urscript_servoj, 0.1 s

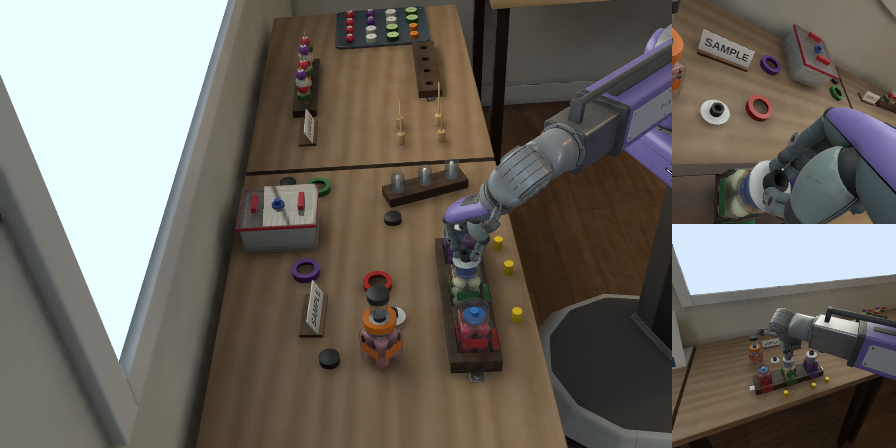R joints -23 94 85 -32 -90 79, 629 146 136, -7 5 -100, 53 -84 -8, 14, tips 16 32 122, 24 61 122, 7 61 123, -8 29 65, -17 31 57. Torso joints 684. Base. Camera 1130 1054 1071, -21 -74 -64, -93 34 -9
servoj([-0.3995, 1.6453, 0.085, -0.5602, -1.5683, 1.3763])
rq_move(217)
set_thumb([0.016, 0.032, 0.122])
set_index([0.024, 0.061, 0.122])
set_middle([0.007, 0.061, 0.123])
set_ring([-0.008, 0.029, 0.065])
set_little([-0.017, 0.031, 0.057])
set_torso([0.684])
set_base([0.000, 0.000, 0.0000])

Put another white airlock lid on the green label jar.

servoj([-0.4105, 1.6352, 0.084, -0.5942, -1.5595, 1.3923])
rq_move(253)
set_thumb([0.017, 0.047, 0.116])
set_index([0.022, 0.054, 0.120])
set_middle([0.006, 0.052, 0.119])
set_ring([-0.008, 0.029, 0.063])
set_little([-0.016, 0.031, 0.058])
